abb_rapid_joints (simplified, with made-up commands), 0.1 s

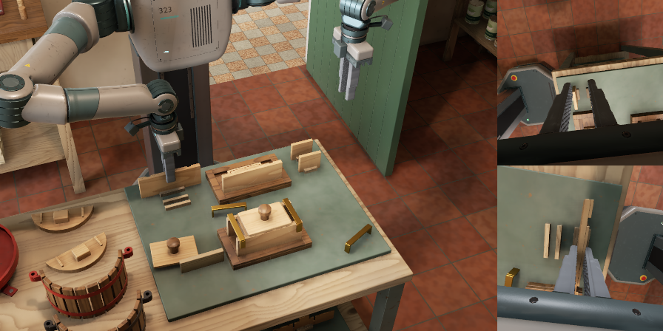R joints 95 40 -105 133 -96 78 4, 436 -159 73, 0 0 -100, -100 1 0, 11. L joints 108 64 -91 124 104 -98 -29, 469 338 243, 0 0 -100, 100 1 0, 28. Torso joints 649. Base. Camera 1673 -407 1247, -69 26 -68, 36 93 0
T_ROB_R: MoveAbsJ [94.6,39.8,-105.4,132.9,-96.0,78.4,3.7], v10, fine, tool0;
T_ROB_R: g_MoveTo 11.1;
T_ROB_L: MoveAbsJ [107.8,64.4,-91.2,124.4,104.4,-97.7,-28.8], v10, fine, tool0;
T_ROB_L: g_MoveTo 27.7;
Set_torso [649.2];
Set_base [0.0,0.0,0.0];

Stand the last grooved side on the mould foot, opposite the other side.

T_ROB_R: MoveAbsJ [96.5,39.9,-104.0,133.2,-93.1,79.4,2.4], v100, fine, tool0;
T_ROB_R: g_MoveTo 0.1;
Set_base [-0.1,0.0,0.0];
